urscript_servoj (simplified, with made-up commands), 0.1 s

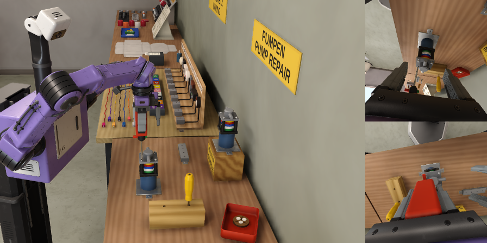R joints 143 6 69 89 -6 -100 79, 390 55 292, 0 -1 -100, -35 94 -1, 46. L joints 137 89 66 137 -35 -86 4, 366 196 231, 19 -53 -83, 94 33 0, 80. Torso joints 728. Base. Camera 809 -1220 938, -19 89 -43, 97 22 4
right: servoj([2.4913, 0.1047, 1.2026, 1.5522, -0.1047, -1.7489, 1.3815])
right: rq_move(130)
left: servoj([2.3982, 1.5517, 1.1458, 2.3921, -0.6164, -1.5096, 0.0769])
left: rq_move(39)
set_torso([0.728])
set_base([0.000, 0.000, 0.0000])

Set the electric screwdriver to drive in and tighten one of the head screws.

right: servoj([2.4986, 0.0992, 1.1988, 1.5367, -0.0863, -1.7620, 1.3920])
right: rq_move(157)
left: servoj([2.3977, 1.5498, 1.1454, 2.3894, -0.6156, -1.5093, 0.0757])
set_base([0.000, 0.000, 0.0001])
